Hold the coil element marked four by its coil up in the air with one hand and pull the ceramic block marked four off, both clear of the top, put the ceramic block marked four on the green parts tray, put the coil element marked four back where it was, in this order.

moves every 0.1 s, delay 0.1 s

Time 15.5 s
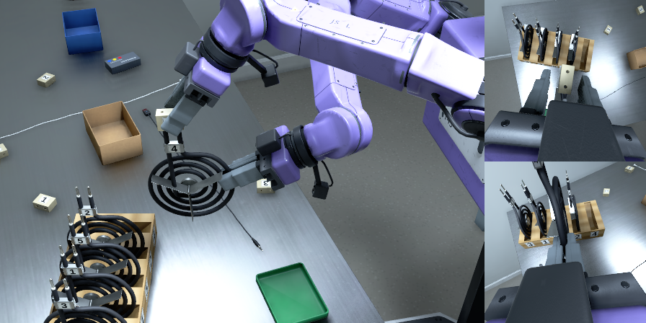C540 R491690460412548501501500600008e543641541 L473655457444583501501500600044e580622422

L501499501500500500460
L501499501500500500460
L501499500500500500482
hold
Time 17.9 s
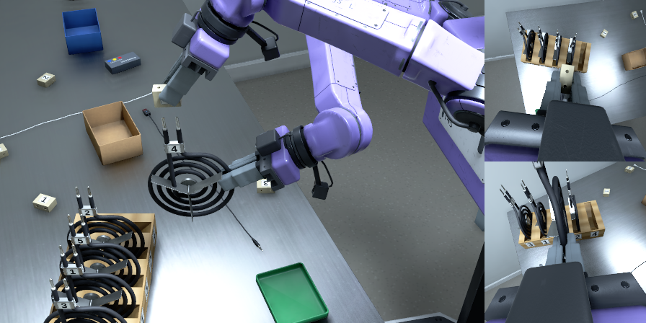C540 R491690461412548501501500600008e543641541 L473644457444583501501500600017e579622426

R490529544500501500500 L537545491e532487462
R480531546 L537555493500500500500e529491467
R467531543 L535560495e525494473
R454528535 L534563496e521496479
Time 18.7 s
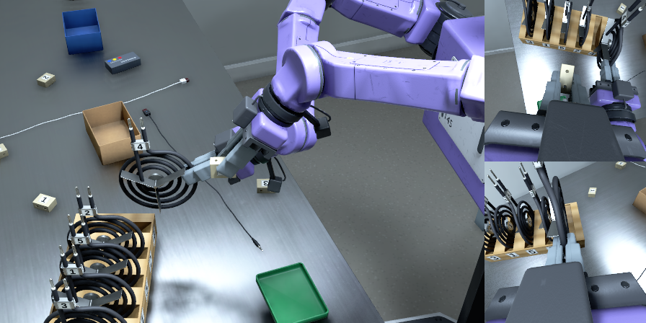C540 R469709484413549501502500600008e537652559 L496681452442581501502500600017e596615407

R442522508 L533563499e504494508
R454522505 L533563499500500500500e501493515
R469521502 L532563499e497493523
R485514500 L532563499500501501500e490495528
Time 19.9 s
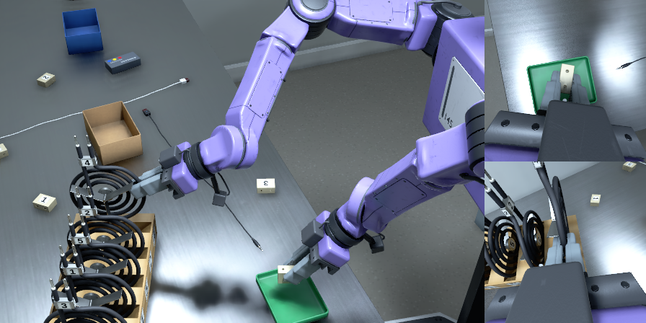C540 R448720487412548501502500600008e534662554 L523744451441581501502500600017e576632407

hold
hold
hold
hold
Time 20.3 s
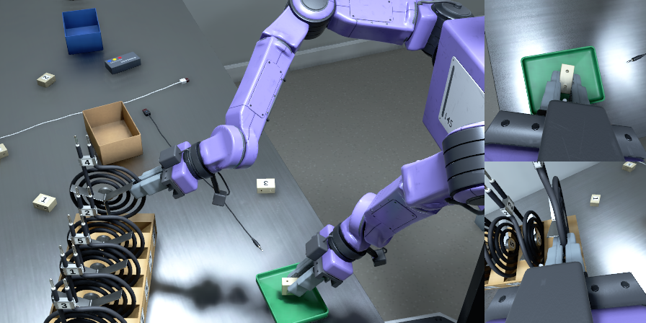C540 R448720487412548501502500600008e534662554 L524748451440580501502500600017e574635406

L500500500
hold
R501498500
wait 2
L501500500
L501503500
L500505500
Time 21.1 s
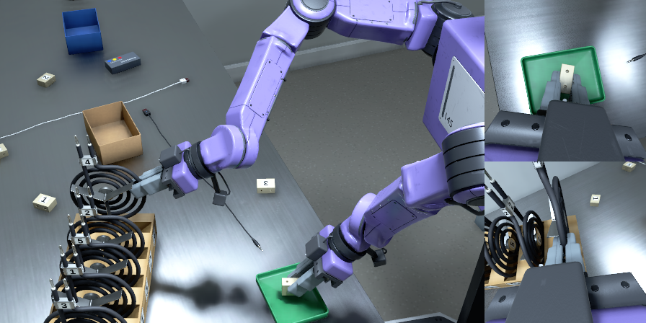C540 R448720487412548501502500600008e534661554 L524748451440580501502500600017e574635406

L500507500
L500507500
L501507500
L501507500e495505502
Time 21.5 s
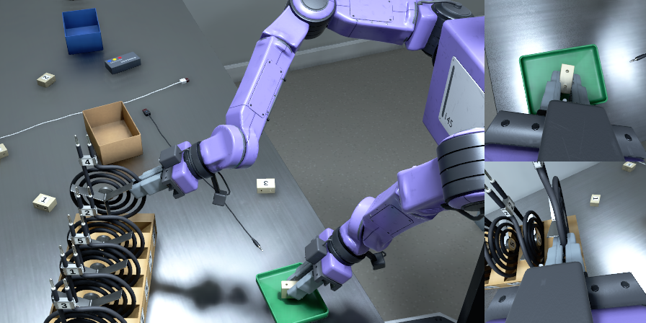C540 R448720487412548501502500600008e534661554 L524751451440580501502500600017e573637406

L501507500
L501507500
L501507500
L501499500
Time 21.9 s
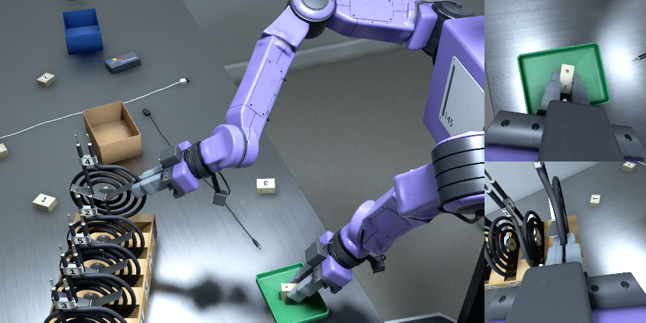C540 R449720487412548501502500600008e534661554 L524752451439579501502500600017e572639406

hold
hold
hold
hold
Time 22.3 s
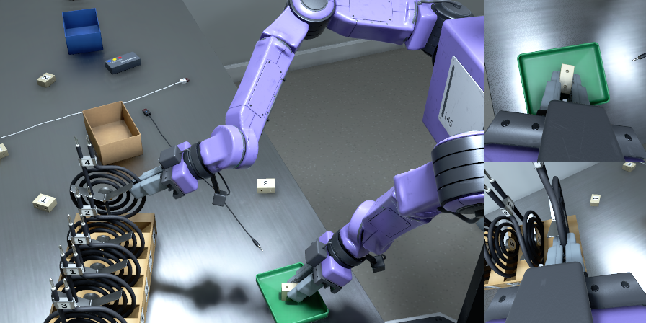C540 R448720487412548501502500600008e534661554 L524752451440580501502500600017e572638406

hold
L500500500500500500521
hold
hold
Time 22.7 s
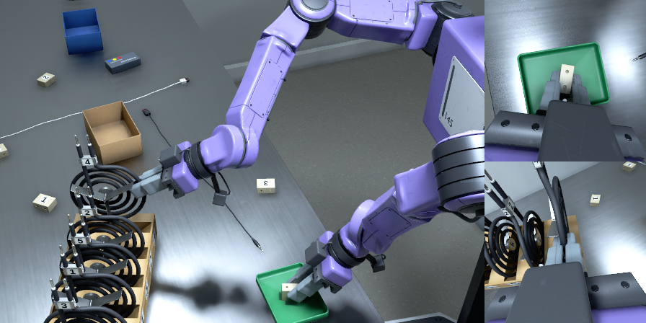C540 R448720487412548501502500600008e534661554 L524752451440580501502500600038e572638406

hold
R501500500500500502500
R501502500500500504500
R501505500500500504500 L501495500
R500508500500500504500 L501484500
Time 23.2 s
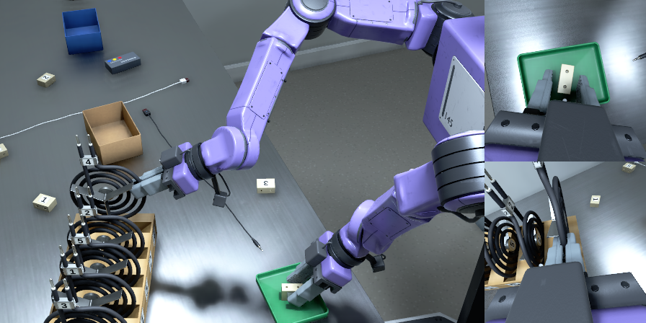C540 R448721487411546501502500600008e534662554 L524752451441580501502500600038e572638406

R500511500 L503471500
R501512500 L507459500
R501515500 L512451500
R501520500 L516447501e544454507
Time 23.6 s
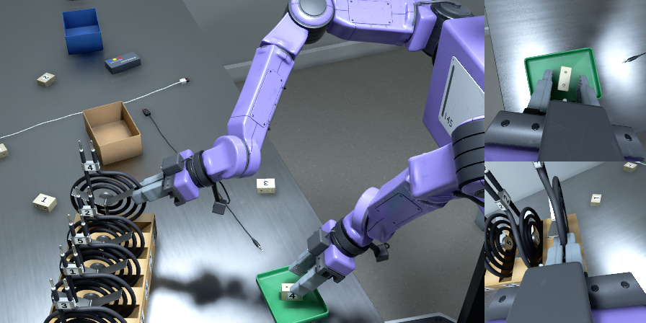C540 R448725487410545501502500600008e534664553 L525741451440580501502500600038e580628406

R501525500 L518451501e546457509
R501526499 L516460501e541466509
R501522499 L512472500e531477507
R501514499 Le518487504
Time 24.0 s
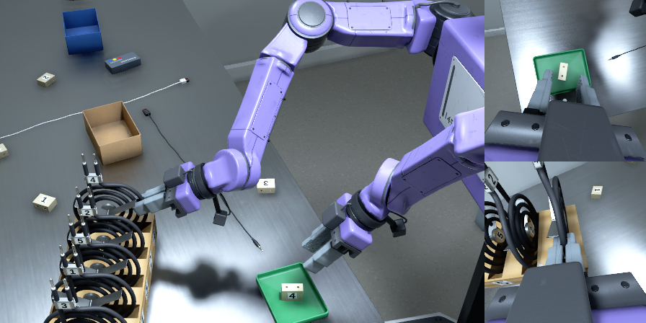C540 R448733487410544502502500600008e534669551 L530726451440580501502500600038e594616408

L503493500
L501498500
hold
hold
R501500500500500499530
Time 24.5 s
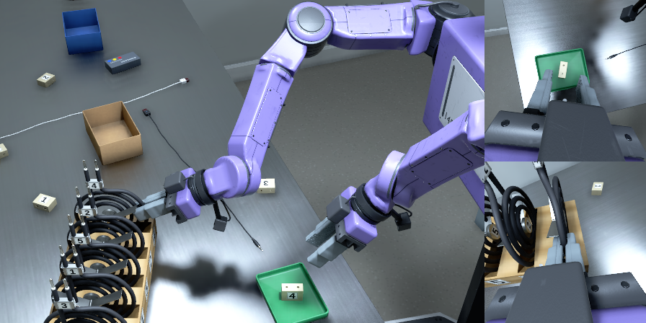C540 R448735487410544502502500600008e534670550 L531725451440580501502500600038e596615409

hold
hold
hold
R505497500
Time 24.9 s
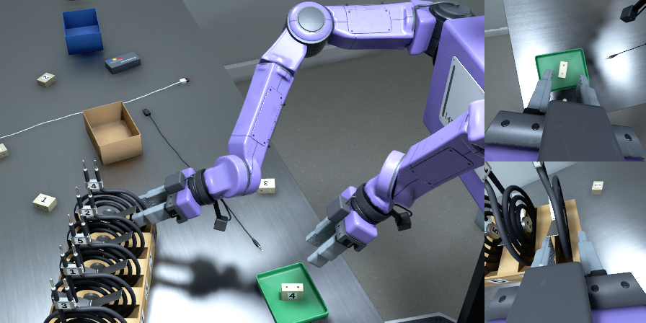C540 R449735487411545502502500600038e534670550 L531725451440580501502500600038e596615409

R517491500
R533483500
R547475500e502478521
R552472500e502479518
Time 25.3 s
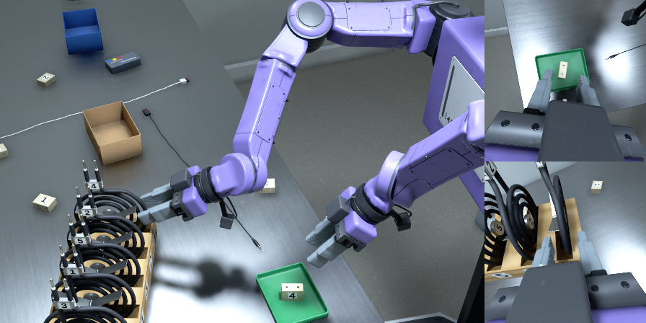C540 R455732487411545501502500600038e534665554 L531725451441580501502500600038e596615409

R547475500
R535482500
R520490500
hold
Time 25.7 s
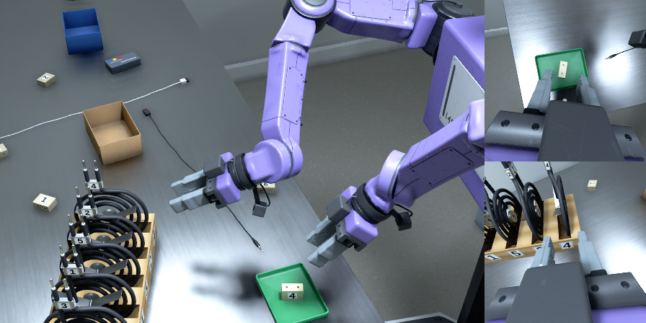C540 R469724486411545501501500600038e534660558 L531725451440580501502500600038e595615409

hold
hold
hold
hold
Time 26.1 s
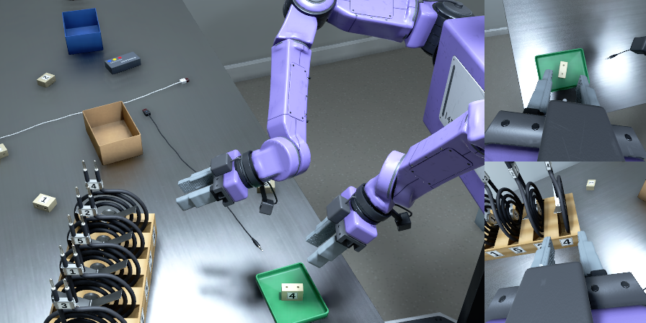C540 R471723486411545501502500600038e535659558 L531725451440580501502500600038e595615409

hold
hold
hold
hold
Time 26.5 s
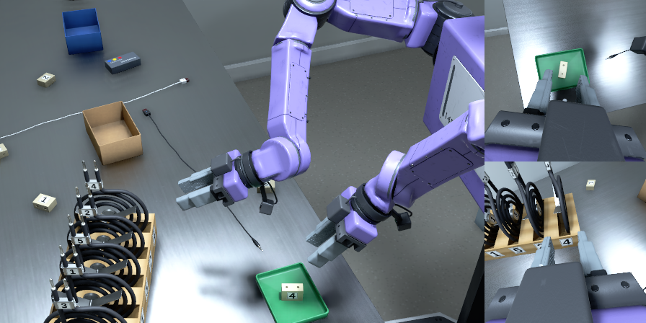C540 R471723486411545502502500600038e535659558 L531725451440580501502500600038e595615409

hold
hold
hold
hold
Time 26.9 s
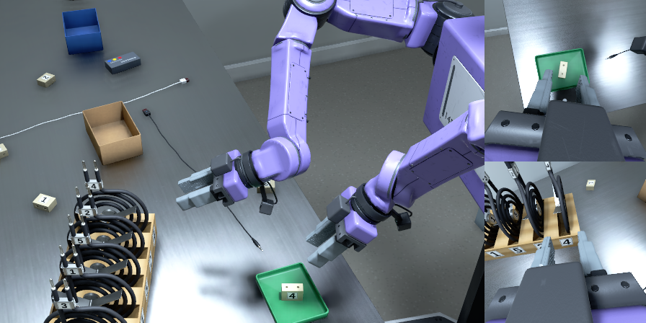C540 R471723486411545502502500600038e535659558 L531725451440580501502500600038e595615409

done
